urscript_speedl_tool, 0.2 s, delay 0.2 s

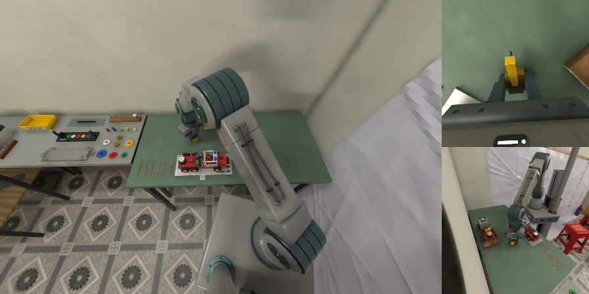R -138 654 482, 0 100 0, 68 0 73, 31. Base. Camera 675, 1 84 54, 100 -1 0

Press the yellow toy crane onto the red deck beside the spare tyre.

speedl(in_tool([-0.054, -0.052, -0.144, 0.00, -0.01, -0.50]), a=5)
rq_move(254)
set_base([0.000, 0.000, 0.00])
